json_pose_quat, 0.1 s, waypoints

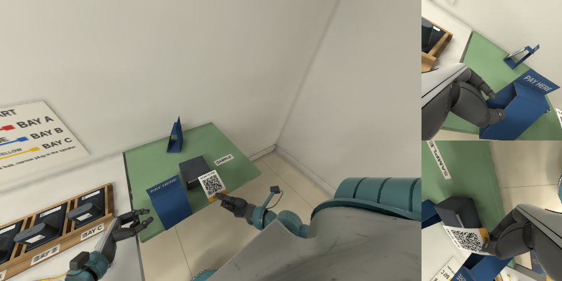R 311 -197 103, 83 52 19, 23 -1 -97, 0, tips 15 42 124, 17 52 125, 7 45 63. L 383 38 102, 3 -96 -28, -94 -12 31, 11, tips 15 -28 125, 16 -65 125, 7 -43 74. Base. Camera 129 -45 593, 62 -40 -68, -54 -84 0
{"right": {"position": [0.311, -0.197, 0.103], "rotation": [0.650, -0.573, 0.274, -0.417], "gripper": 0.000, "thumb": [0.015, 0.042, 0.124], "index": [0.017, 0.052, 0.125], "middle": [0.007, 0.045, 0.063]}, "left": {"position": [0.383, 0.038, 0.102], "rotation": [0.482, 0.659, -0.454, 0.357], "gripper": 0.011, "thumb": [0.015, -0.028, 0.125], "index": [0.016, -0.065, 0.125], "middle": [0.007, -0.043, 0.074]}, "base": [0.000, 0.000, 0.000]}

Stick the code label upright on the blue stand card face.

{"right": {"position": [0.288, -0.158, 0.093], "rotation": [0.671, -0.544, 0.208, -0.458], "thumb": [0.017, 0.053, 0.120], "index": [0.019, 0.041, 0.120], "middle": [0.007, 0.044, 0.064]}, "left": {"position": [0.383, 0.039, 0.101], "rotation": [0.483, 0.661, -0.452, 0.354], "gripper": 0.012, "thumb": [0.016, -0.028, 0.124], "middle": [0.007, -0.044, 0.073]}}
